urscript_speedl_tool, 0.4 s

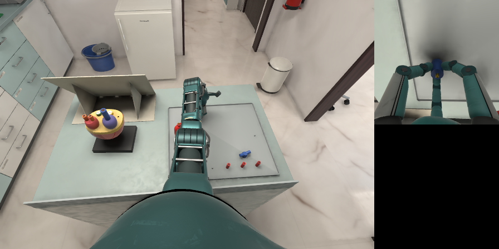R 53 704 581, 0 100 0, -41 0 -91, 22, tips 0 -18 151, 17 10 152, -16 10 152. Base. Head -5 54. Camera 1602, 0 81 58, 100 0 0

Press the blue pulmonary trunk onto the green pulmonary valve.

speedl(in_tool([0.000, 0.000, -0.023, 0.00, 0.00, 0.00]), a=5)
rq_move(244)
set_thumb([0.000, 0.000, 0.000])
set_index([0.000, 0.000, 0.000])
set_middle([0.000, 0.000, 0.000])
set_base([0.000, 0.000, 0.000])
set_head([0.00, 0.00])
